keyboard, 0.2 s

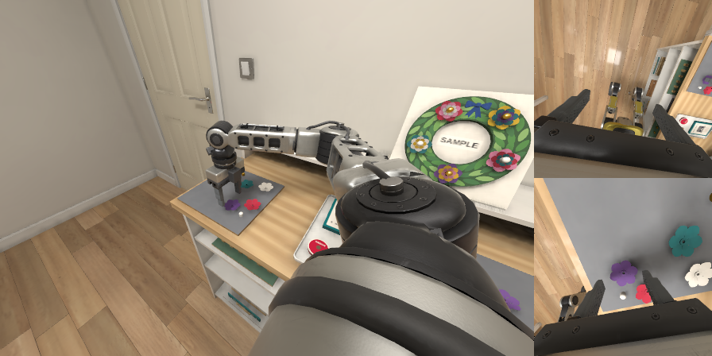R -121 391 456, 0 100 0, 57 0 82, 66. L -349 52 20, 0 100 0, 56 0 83, 110. Base. Head -56 35. Camera 447, 0 57 82, 100 0 0

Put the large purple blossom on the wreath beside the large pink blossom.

R> d2 f1 q4
